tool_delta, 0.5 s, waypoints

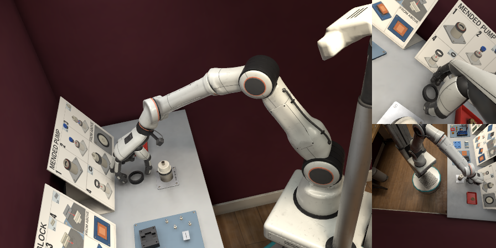R -339 1041 1024, 0 100 0, -97 0 -24, 69, tips 21 21 176, 34 111 178, 9 111 178, -14 57 94, -31 56 85. Base. Camera 1069, -9 62 78, 99 14 0

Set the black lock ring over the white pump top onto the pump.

R500501507500500500484t500508500i500490500m500491500r500500500l500500500 B500500500
